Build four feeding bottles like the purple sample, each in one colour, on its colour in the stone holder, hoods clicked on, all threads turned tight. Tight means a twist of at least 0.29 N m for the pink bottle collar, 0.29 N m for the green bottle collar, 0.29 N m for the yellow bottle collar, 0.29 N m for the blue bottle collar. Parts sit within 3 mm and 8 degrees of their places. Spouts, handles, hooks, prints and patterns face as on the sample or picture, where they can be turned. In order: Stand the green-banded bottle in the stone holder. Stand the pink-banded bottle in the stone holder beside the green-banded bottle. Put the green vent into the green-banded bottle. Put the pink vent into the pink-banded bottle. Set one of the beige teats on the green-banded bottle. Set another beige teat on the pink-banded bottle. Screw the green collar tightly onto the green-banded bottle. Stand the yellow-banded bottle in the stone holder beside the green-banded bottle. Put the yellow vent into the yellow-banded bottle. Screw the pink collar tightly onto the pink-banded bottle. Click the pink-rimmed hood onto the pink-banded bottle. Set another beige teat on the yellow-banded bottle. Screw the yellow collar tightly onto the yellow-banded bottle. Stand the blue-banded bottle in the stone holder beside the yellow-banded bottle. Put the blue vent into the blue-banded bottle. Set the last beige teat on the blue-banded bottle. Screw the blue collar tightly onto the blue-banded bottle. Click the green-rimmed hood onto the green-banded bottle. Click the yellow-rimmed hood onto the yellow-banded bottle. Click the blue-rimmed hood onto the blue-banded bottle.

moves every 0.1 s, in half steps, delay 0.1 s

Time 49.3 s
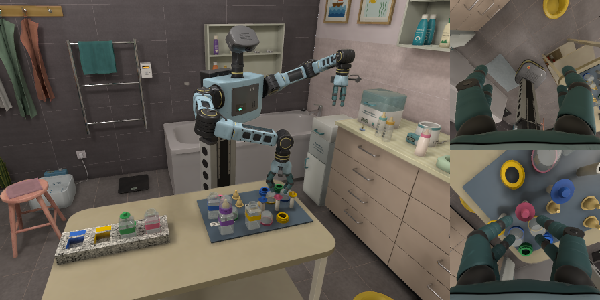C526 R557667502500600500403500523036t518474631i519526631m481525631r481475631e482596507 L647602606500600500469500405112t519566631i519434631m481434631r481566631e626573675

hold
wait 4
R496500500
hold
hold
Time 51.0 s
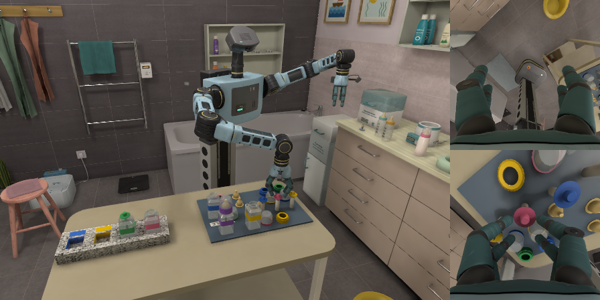C526 R557671501500600500403500523036t518474631i519526631m481525631r481475631e482597507 L647602606500600500469500405112t519566631i519434631m481434631r481566631e626573675

hold
Rt500505500i500495500m500494500r500506500
hold
Rt500505500i500495500m500494500r500506500
Rt500505500i500495500m500494500r500506500
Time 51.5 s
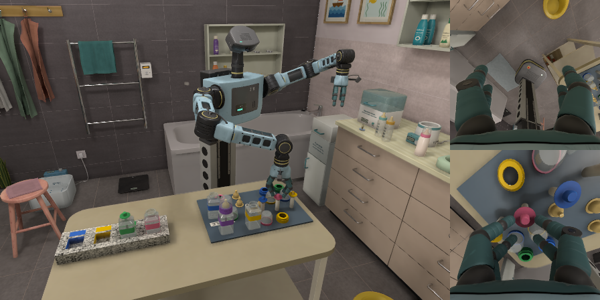C526 R557671501500600500403500523028t518478631i519522631m481521631r481479631e482598507 L647602606500600500469500405112t519566631i519434631m481434631r481566631e626573675

Rt500505500i500495500m500494500r500506500
Rt500505500i500495500m500494500r500506500
Rt500505500i500495500m500494500r500506500
Rt500505500i500495500m500494500r500506500
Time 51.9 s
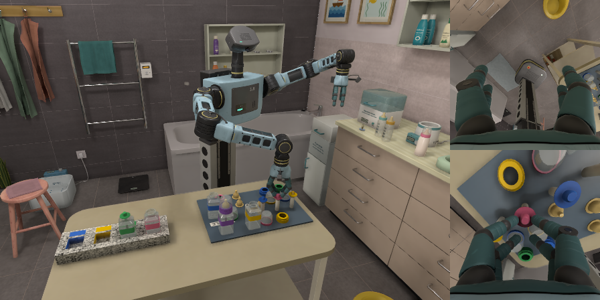C526 R557671501500600500403500523018t518483631i519517631m481514631r481486631e482597507 L647602606500600500469500405112t519566631i519434631m481434631r481566631e626573675

Rt501500500i500500499m500494500r500506500
Rm500494500r500506500
Rt500500499i500500499m500494499r500506499
Rt500505499i500494499m500497498r500503498
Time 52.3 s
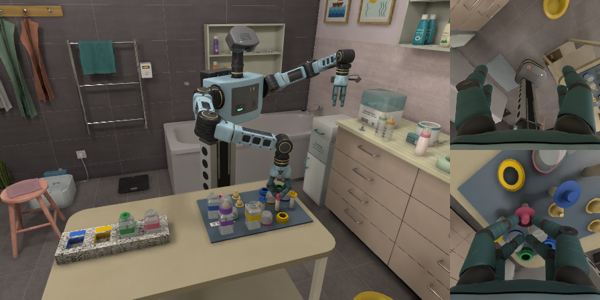C526 R557671501500600500403500523018t519484631i519517631m481508631r481492631e482597507 L647602606500600500469500405112t519566631i519434631m481434631r481566631e626573675

Rt500508498i500489497m500493496r500507496
Rt500511496i500485495m500489494r500511494
hold
R496492500
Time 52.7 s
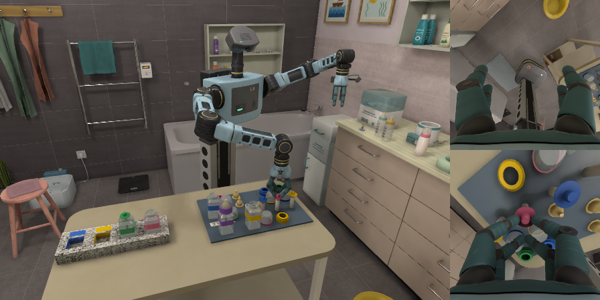C526 R557671501500600500403500523017t519485631i519517631m481506630r481494630e482597507 L647602606500600500469500405112t519566631i519434631m481434631r481566631e626573675

R496482500
R497462499
R496442502
R496416502
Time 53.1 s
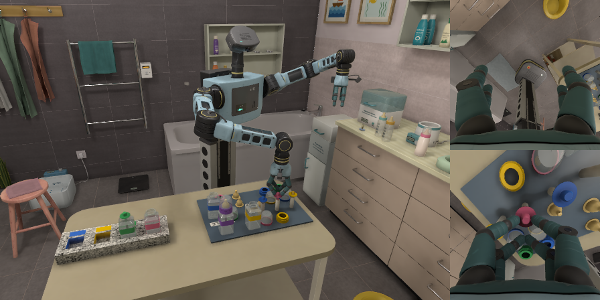C526 R557668501500600500403500523016t518485631i519517631m481506630r481494630e481597507 L647602605500600500469500405112t519566631i519434631m481434631r481566631e626573675

R491398499
R463390490
R423398478501500502500
R383422465
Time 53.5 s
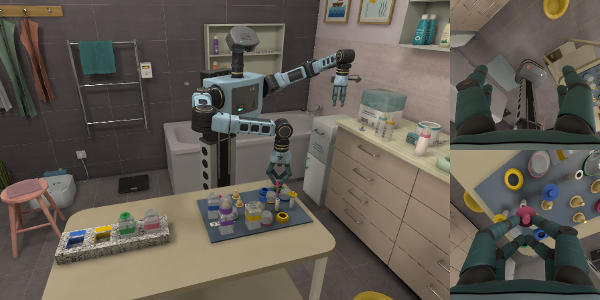C526 R554653500501600500403501523016t518485631i519518631m481506630r481494630e479591506 L647602606500600500469500405112t519566631i519434631m481434631r481566631e626573675

R352448458e367480515
R336472452
R328486451
R327492449
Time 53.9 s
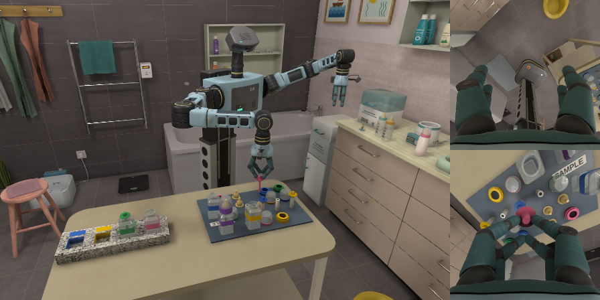C526 R532644493501600500403501523016t518485631i519518631m481506630r481494630e459588508 L647601606500600500469500405112t519566631i519434631m481434631r481566631e626573675

R325494450
R327494449
R325494450
R325494450
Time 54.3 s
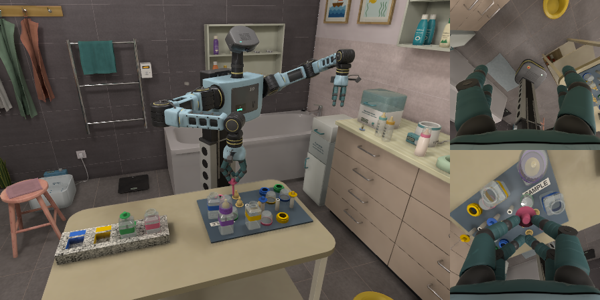C526 R505643485501600500403501523016t518485631i519518631m481506630r481494630e438589517 L647601605500600500469500405112t519566631i519434631m481434631r481566631e626573675

R325494450
R325494450
R325494450e445510565
R325494450e457510557
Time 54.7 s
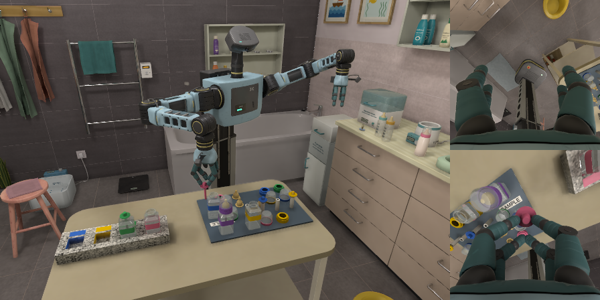C526 R478642477501600500403501523016t518485631i519518631m481506630r481494630e424591529 L647601605500600500469500405112t519566631i519434631m481434631r481566631e627573674

R327494449e468512544
R335496452e476512536
R345500457
R365502463
